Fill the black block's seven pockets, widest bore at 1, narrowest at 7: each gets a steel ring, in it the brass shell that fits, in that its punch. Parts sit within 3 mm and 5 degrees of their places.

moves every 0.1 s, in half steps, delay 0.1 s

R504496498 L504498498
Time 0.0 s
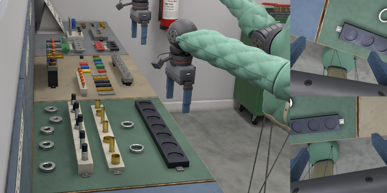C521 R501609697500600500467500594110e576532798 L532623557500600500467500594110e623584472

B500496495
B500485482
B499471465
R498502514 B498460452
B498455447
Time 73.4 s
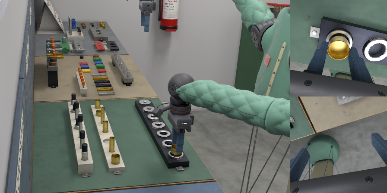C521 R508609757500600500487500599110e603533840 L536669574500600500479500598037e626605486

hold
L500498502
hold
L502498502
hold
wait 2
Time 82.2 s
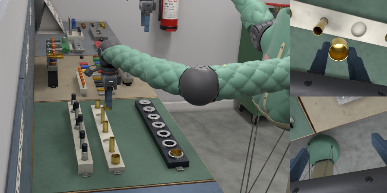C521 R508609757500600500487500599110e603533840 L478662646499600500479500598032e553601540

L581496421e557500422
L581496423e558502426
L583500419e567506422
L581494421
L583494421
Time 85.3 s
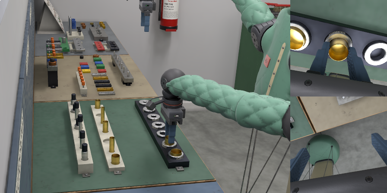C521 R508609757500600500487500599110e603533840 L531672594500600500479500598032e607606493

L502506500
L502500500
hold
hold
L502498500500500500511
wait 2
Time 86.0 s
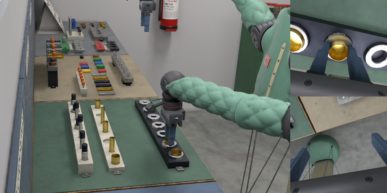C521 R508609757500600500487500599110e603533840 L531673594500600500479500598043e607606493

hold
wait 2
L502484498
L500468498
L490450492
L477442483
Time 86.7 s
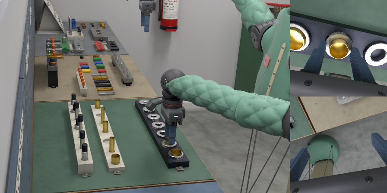C521 R508609757500600500487500599110e603533840 L531669593500600500479500598043e607604493

L451452466e488484506
L429470454e482486509
L418488445e480494509
Re488504494 L414496441e474502513
L412494441
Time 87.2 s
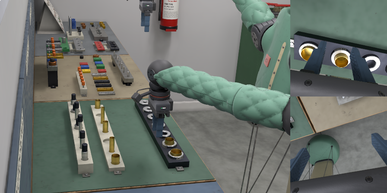C521 R508609757500600500487500599110e603534840 L515662583500600500479500598043e604602495

L414498441
L416508441
L418512443
L426524450e457510525
L441536460e465512521
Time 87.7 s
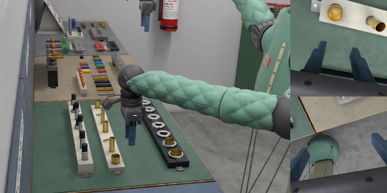C521 R508609757500600500487500599110e603533840 L492663568501600501479500598043e597603499

L465548475
L486556490
L498542498
L502522500
L502506500
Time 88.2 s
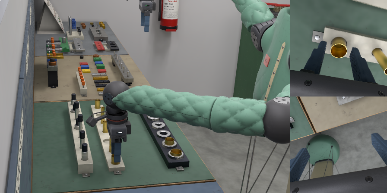C521 R508609757500600500487500599110e603533841 L485675564500600500479500598043e595607500

hold
hold
L502498500500500500479
hold
hold
hold
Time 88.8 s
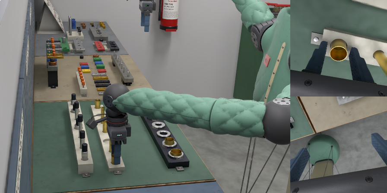C521 R508609757500600500487500599110e603533840 L485676564500600500479500598027e595607500

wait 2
L502496500500500500494
L502494500
L502490500
L502480500
L504468502
L514450514
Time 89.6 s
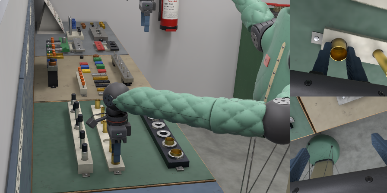C521 R508609757500600500487500599110e603533841 L486674564500600500479500598027e595606500

L527440529
L546446552
Re484496489 L562462570e498486502
L569474582e494488504
L571482582e494492504
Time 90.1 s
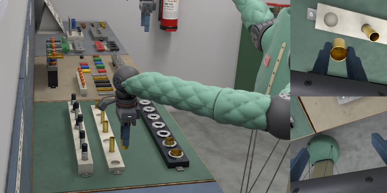C521 R508609757500600500487500599110e603533840 L496662575500600500479500598027e597601499

Re484496491 L573488582
L573488582e484500509
L571488584e478502513
L573502582
L571500582
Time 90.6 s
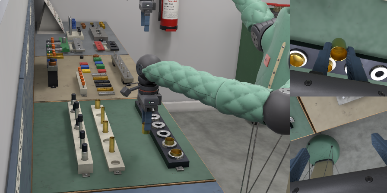C521 R508609757500600500487500599110e603533840 L514660597500600500479500598027e594600500

L566508574
L552522558
L537534539
L519532519
L510520506
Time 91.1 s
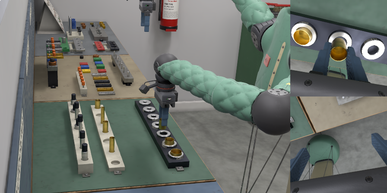C521 R508609758500600500487500599110e603533840 L527666612500600500479500598027e590604503

L504508500
hold
hold
hold
L502502500
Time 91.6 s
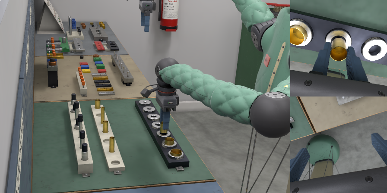C521 R508609757500600500487500599110e603533840 L527668613500600500479500598027e590604503

L502506498
L502510498e494504504
L502510498e494502504
L502510500
L502512500
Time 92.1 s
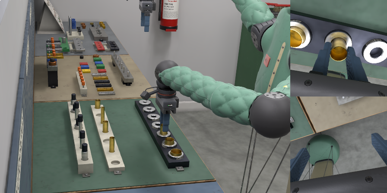C521 R508609757500600500487500599110e603533840 L527670613500600500479500598027e589605503

L502512500
L502508500
hold
hold
hold
L502498500500500502511
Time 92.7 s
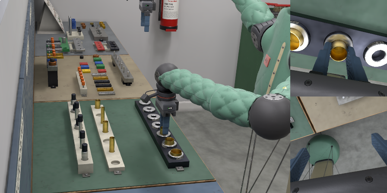C521 R508609757500600500487500599110e603533840 L527673613500600500479500598027e589606504

hold
hold
hold
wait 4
L504498496
hold
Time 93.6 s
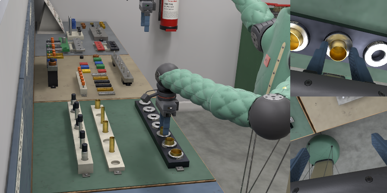C521 R508609757500600500487500599110e603533840 L527673613500600500479500598038e589606503

hold
hold
L502480498
L500462500
L494438508
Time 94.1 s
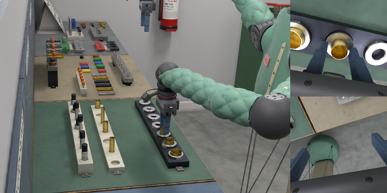C521 R508609757500600500487500599110e603533840 L527669613500600500479500598038e590605503

L483428517
L461436541e447468540
L438458562
L426476574
L421486578
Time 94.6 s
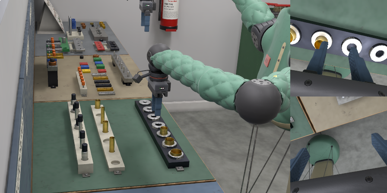C521 R508609758500600500487500599110e603533840 L515657624500600500479500598038e576598514

L423490578
L423492580
L423496578e425500588
L421498578e427500594
L422500576e433502594
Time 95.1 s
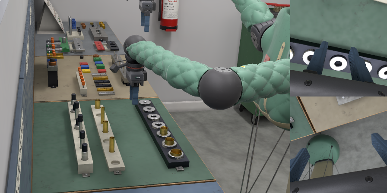C521 R508609757500600500487500599110e603533840 L494655645500600500479501598038e557597535

L421502578
L419504579
L422506576
L421510578
L424514574
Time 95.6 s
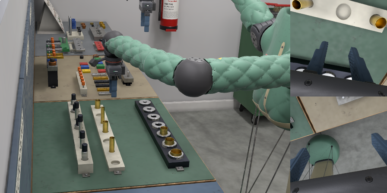C521 R508609758500600500487500599110e603533840 L475657664501600500479501598038e545598555

L432528568
L444542554
L467558531
L488564510
L498550498
